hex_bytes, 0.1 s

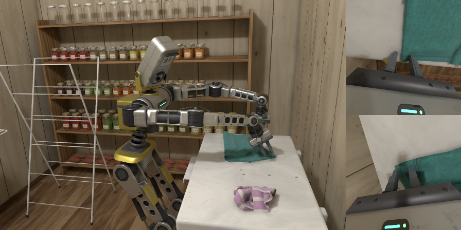R 457 657 1389, 48 87 4, -87 49 -8, 27. L 491 662 1686, -7 100 2, -96 -7 27, 31. Base. Camera 1535, -1 30 95, 100 4 0

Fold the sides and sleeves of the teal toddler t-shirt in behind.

80080280C800800800D13800800800800800800B7A800800800
